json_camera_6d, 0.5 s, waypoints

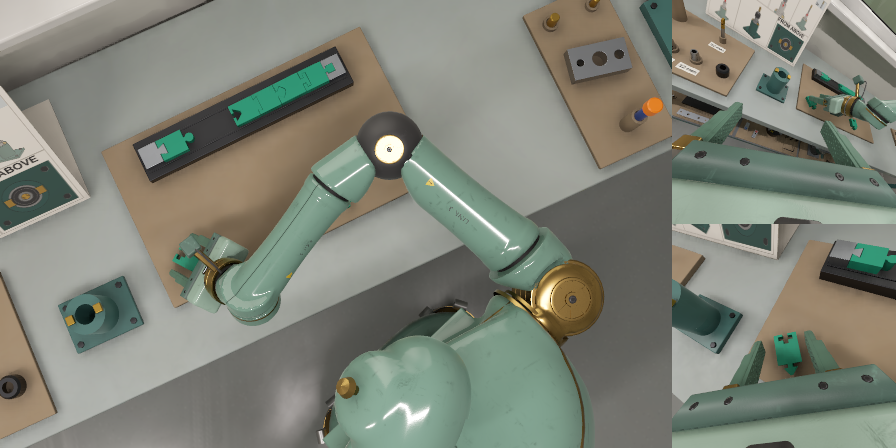R -243 55 1310, -58 -22 78, 46 -88 10, 56. L -304 350 1101, -27 -72 64, 83 -51 -23, 110. Base. Camera 1363, -1 -12 -99
{"right": {"position": [-0.243, 0.055, 1.310], "rotation": [-0.666, -0.421, -0.616, 0.464, -0.880, 0.100], "gripper": 0.056}, "left": {"position": [-0.304, 0.350, 1.101], "rotation": [-0.489, -0.473, -0.733, 0.830, -0.510, -0.225], "gripper": 0.110}, "base": [0.000, 0.000, 0.000]}

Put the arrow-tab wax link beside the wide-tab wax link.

{"right": {"position": [-0.245, 0.057, 1.337], "rotation": [-0.662, -0.413, -0.625, 0.460, -0.883, 0.096], "gripper": 0.056}, "left": {"position": [-0.304, 0.349, 1.101], "rotation": [-0.489, -0.473, -0.733, 0.830, -0.510, -0.225], "gripper": 0.110}, "base": [0.000, 0.000, 0.000]}
